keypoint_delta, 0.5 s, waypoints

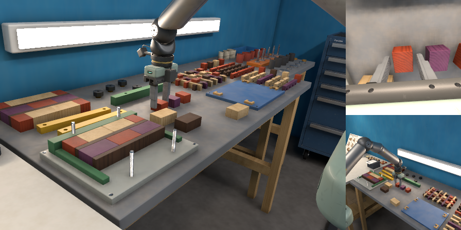R -19 323 883, 0 100 0, 59 0 81, 49. Base. Camera 351, 3 38 92, 100 -7 0

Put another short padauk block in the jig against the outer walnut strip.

R499500501523500528479500467 B500500500
